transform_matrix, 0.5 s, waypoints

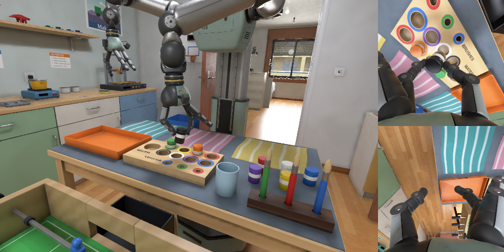R 480 -339 292, 1 1 -100, -15 99 1, 56, tips 0 -38 145, 23 99 132, 0 36 147, -23 99 132. L 597 149 117, -4 4 -100, 82 -57 -6, 29, tips 0 12 144, 23 -106 126, 0 -35 150, -23 -106 126. Base. Camera 1072 542 318, -77 -56 -29, -59 80 2
right matrix: -0.988 -0.152 0.007 0.480 -0.152 0.988 0.008 -0.339 -0.008 0.007 -1.000 0.292; gripper: 0.056; thumb: 0.000 -0.038 0.145; index: 0.023 0.099 0.132; middle: 0.000 0.036 0.147; ring: -0.023 0.099 0.132
left matrix: 0.575 0.817 -0.042 0.597 0.818 -0.574 0.045 0.149 0.013 -0.060 -0.998 0.117; gripper: 0.029; thumb: 0.000 0.012 0.144; index: 0.023 -0.106 0.126; middle: 0.000 -0.035 0.150; ring: -0.023 -0.106 0.126
base: 0.000 0.000 0.000

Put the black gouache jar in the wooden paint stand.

right matrix: -0.988 -0.152 0.007 0.480 -0.152 0.988 0.008 -0.340 -0.008 0.007 -1.000 0.291; index: 0.023 0.103 0.128; ring: -0.023 0.103 0.128
left matrix: 0.575 0.817 -0.033 0.609 0.818 -0.574 0.041 0.093 0.015 -0.051 -0.999 0.090; gripper: 0.014; thumb: 0.000 0.003 0.140; index: 0.023 -0.106 0.125; middle: 0.000 -0.022 0.148; ring: -0.023 -0.106 0.125
